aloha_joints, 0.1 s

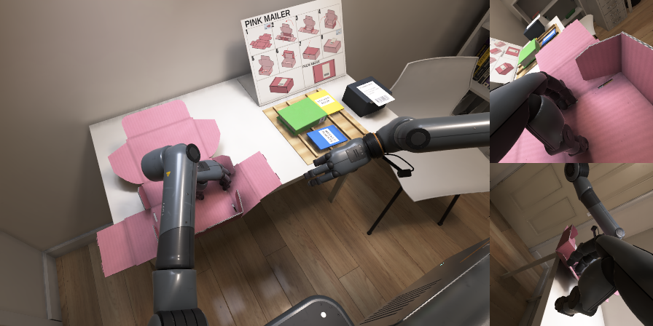R joints 13 88 -39 137 109 -20 -75, 422 -142 889, 41 28 -87, -4 96 29, 56, tips 16 10 124, 27 83 125, 6 83 125, -13 40 67. L joints 29 23 -22 84 64 -82 -59, 572 114 798, 1 0 -100, -6 100 -1, 58, tips 16 -7 123, 27 -80 124, 6 -81 124, -16 -82 121. Torso joints 660. Base. Camera 167 225 1501, 52 -28 -81, -48 -88 0
[0.498, 0.404, -0.382, 1.466, 1.119, -1.424, -1.036, 0.60, 0.016, -0.007, 0.123, 0.027, -0.080, 0.124, 0.006, -0.081, 0.124, -0.016, -0.082, 0.121, 0.218, 1.529, -0.681, 2.383, 1.903, -0.345, -1.309, 0.59, 0.016, 0.010, 0.124, 0.027, 0.083, 0.125, 0.006, 0.083, 0.125, -0.013, 0.040, 0.067, 0.660, 0.000, 0.000, 0.000]

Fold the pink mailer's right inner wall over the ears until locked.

[0.520, 0.362, -0.409, 1.430, 1.099, -1.390, -1.015, 0.58, 0.017, -0.012, 0.123, 0.027, -0.082, 0.124, 0.006, -0.083, 0.125, -0.016, -0.083, 0.122, 0.221, 1.525, -0.680, 2.378, 1.905, -0.350, -1.310, 0.59, 0.016, 0.010, 0.124, 0.027, 0.084, 0.125, 0.006, 0.083, 0.125, -0.013, 0.040, 0.067, 0.660, 0.000, 0.000, 0.000]
